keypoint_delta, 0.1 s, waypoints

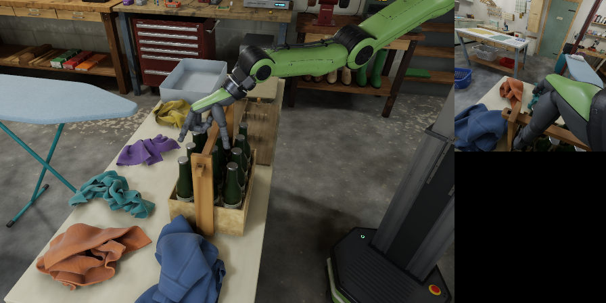R -56 450 619, -9 92 -37, -98 -2 20, 71, tips 15 -11 123, 15 106 124, 6 43 79, -10 40 66. Base. Camera 773, 0 61 79, 100 -1 0

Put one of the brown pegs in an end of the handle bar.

R500500500504501500496501502t500499500i500500500m500500496r500500500 B500500500
